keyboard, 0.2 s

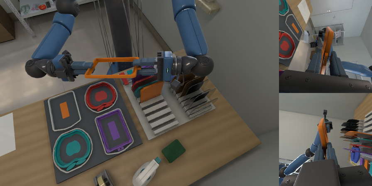R -189 441 357, 99 -11 -7, 8 94 -32, 11. L -11 422 344, -99 11 7, -8 -94 32, 26. Base. Camera 741, 0 87 49, 100 0 0

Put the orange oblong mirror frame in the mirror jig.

R> a1 f1 x11 L> d1 s1
